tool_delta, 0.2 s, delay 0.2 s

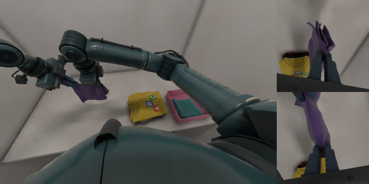R -196 312 318, -12 95 29, -7 -30 95, 10. L -299 309 305, 28 90 33, -13 -30 94, 7. Base. Head -14 50. Camera 1335, 0 77 64, 100 0 0

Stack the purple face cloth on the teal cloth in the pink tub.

R500500499500500500496 L500499499500500500499 B482511384
